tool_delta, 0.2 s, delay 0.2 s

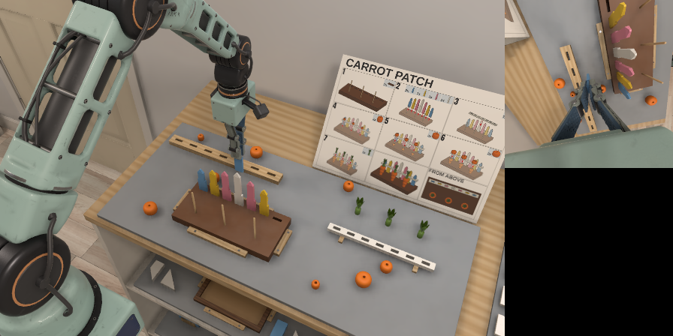R -59 788 789, 0 100 0, -46 0 -89, 5. Base. Camera 912, -2 73 68, 100 3 0

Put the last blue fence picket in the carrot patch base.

R592529482499500500495
